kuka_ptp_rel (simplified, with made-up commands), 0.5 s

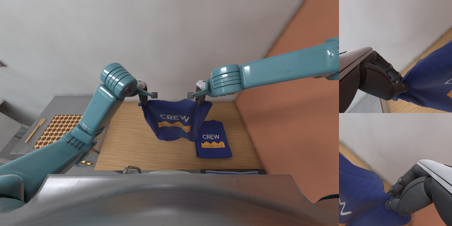R joints 104 38 -116 126 50 -72 99, 421 -131 1402, 0 0 -100, 100 0 0, 2, tips 13 31 124, 21 47 124, 4 49 127. L joints 35 17 -37 124 13 -112 44, 422 114 1402, 0 0 -100, -100 0 0, 0, tips 20 -35 125, 21 -50 126, 4 -46 125. Torso joints 744. Base. Head 0 55. Camera 82 0 1790, 57 0 -82, 0 -100 0

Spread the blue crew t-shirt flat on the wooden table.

R: PTP_REL {A1 -4.25, A2 1.44, A3 5.01, A4 -0.02, A5 -0.75, A6 -3.07, A7 -2.75}
R: GRIP(0.0)
L: PTP_REL {A1 -0.51, A2 -0.86, A3 0.74, A4 -0.05, A5 -0.89, A6 -0.30, A7 -1.09}
SET_torso({t1 -13.1})
